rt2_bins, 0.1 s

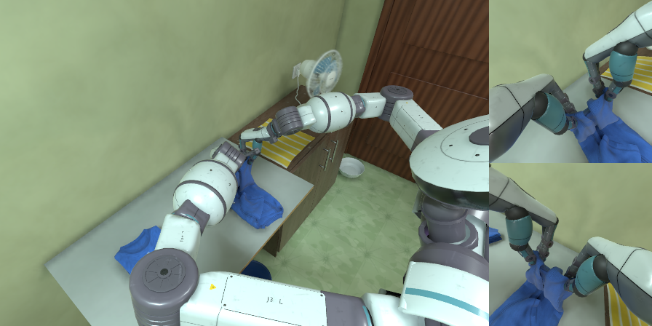R 736 -214 174, 10 19 -98, 99 -2 10, 1, tips 21 43 154, 29 63 155, 5 65 155. L 762 -112 174, 1 -21 -98, -90 43 -10, 0, tips 22 -43 154, 30 -63 155, 6 -63 155. Camera 267 518 970, 40 -61 -69, -84 -54 0

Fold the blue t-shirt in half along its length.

0 125 129 127 128 128 128 255 128 128 128 128 128 128 128 128 128 125 128 127 128 128 128 255 128 128 128 128 128 128 128 128 128
